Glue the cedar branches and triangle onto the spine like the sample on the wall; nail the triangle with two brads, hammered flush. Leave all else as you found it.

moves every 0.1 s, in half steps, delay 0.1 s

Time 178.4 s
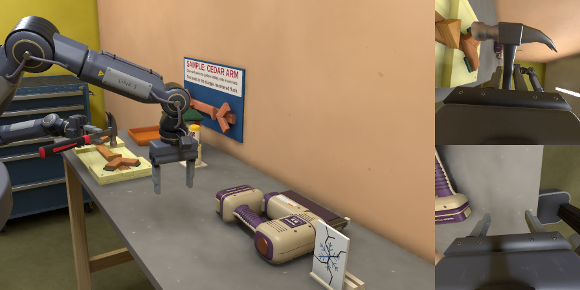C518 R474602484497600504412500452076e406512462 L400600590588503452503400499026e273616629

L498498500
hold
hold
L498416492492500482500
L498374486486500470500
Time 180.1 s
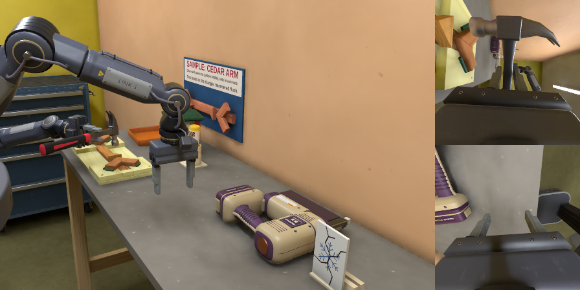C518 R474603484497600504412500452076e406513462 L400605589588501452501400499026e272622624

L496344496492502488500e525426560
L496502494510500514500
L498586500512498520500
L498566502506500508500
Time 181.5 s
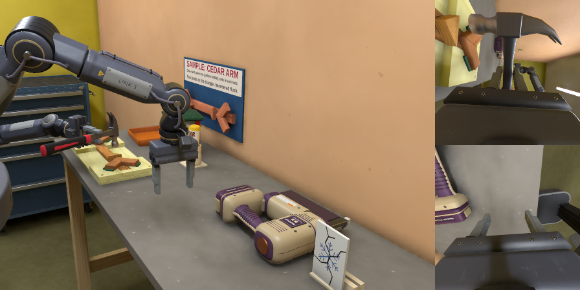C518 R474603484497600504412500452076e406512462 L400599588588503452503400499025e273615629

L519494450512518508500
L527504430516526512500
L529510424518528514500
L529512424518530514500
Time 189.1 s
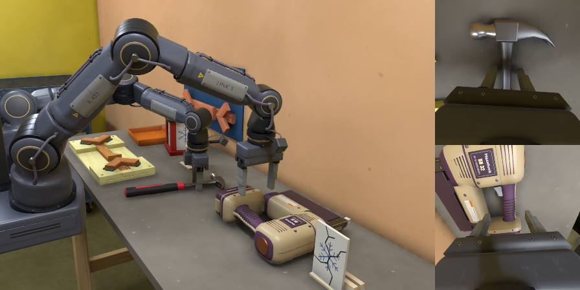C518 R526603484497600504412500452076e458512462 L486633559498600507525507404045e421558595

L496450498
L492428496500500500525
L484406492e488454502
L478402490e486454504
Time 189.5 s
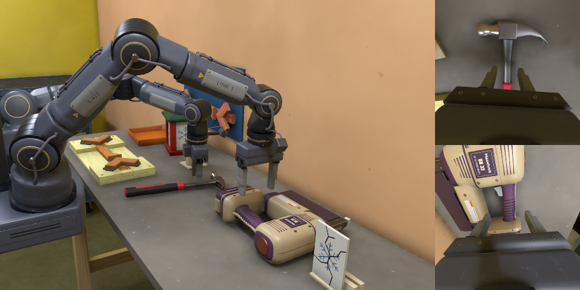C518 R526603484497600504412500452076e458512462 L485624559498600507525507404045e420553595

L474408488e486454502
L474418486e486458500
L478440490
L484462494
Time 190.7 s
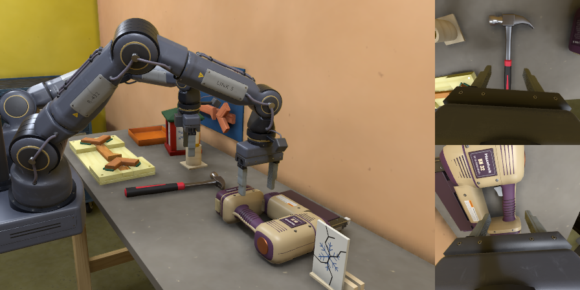C518 R526603484497600504412500452076e458512462 L479601555498600507525508404070e416540596

hold
hold
hold
hold
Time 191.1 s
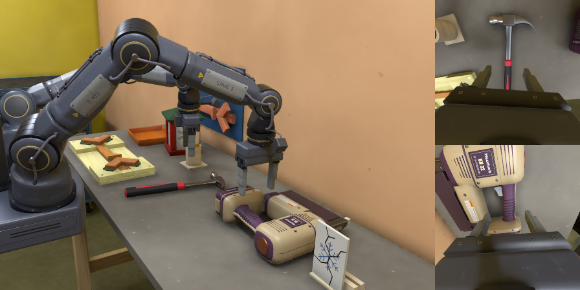C518 R526603484497600504412500452076e458512462 L479601556498600507525508404070e416540596

done
